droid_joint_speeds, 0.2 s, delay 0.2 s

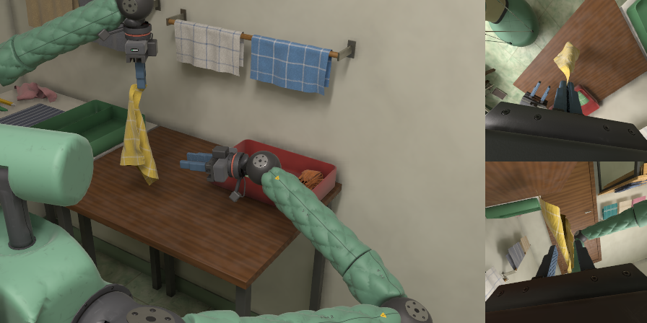R joints 71 36 -66 114 -42 39 -54, 636 118 195, -26 96 -9, -96 -26 0, 35. L joints 115 52 -76 108 117 -115 -172, 628 259 383, 0 0 -100, 83 56 1, 2. Torso joints 456. Camera -357 -710 903, 73 48 -48, 56 -83 2

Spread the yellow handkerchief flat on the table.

[0.00, 0.00, 0.00, 0.00, 0.00, 0.00, 0.00, 0.68, 0.00, 0.00, 0.00, 0.01, 0.00, 0.01, 0.01, 0.97, -0.001]
